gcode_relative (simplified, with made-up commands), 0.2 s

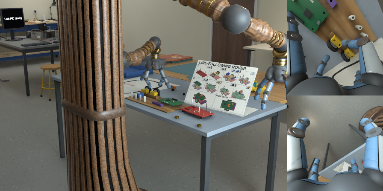R 514 -630 968, 0 0 -100, 0 100 0, 195, tips 0 -110 179, 109 0 179, 0 109 179, -109 0 179. L 542 277 878, 0 0 -100, -100 1 0, 63, tips 0 42 178, 140 0 162, 0 -41 178, -144 0 159. Base. Camera -1030 -1512 1467, 61 74 -27, 77 -64 -1

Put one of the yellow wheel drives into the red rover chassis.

T2 G91 G1 X0.7 Y0.4 Z-20.1 A0.0 B0.0 C0.0 S67.3
T2 M100 (index) 1.2 0.0 -0.5
